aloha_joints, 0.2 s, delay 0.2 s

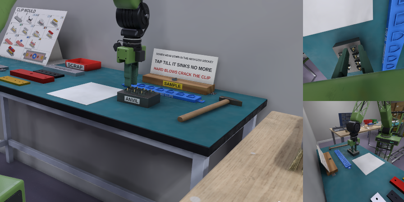R joints 7 38 109 0 33 -83, 808 -94 46, 0 0 -100, 97 -25 0, 27. Torso joints 555. Camera -232 -471 338, 92 26 -30, 29 -96 5
[0.126, 0.669, 1.895, 0.003, 0.580, -1.446, 0.26, 0.555]

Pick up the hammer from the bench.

[0.126, 0.645, 1.883, 0.003, 0.616, -1.446, 0.26, 0.555]
